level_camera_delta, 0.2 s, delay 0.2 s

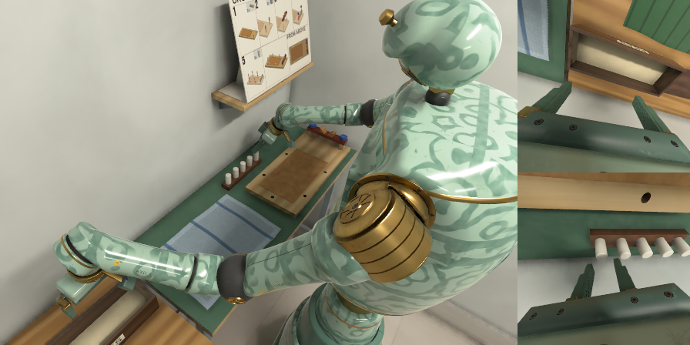R 42 796 1041, -49 85 18, -33 1 -94, 36. L -325 702 366, -22 97 13, -49 1 -87, 110. Base. Camera 882, 4 67 74, 100 -6 0

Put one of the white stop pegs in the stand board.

R499535502 B500500500
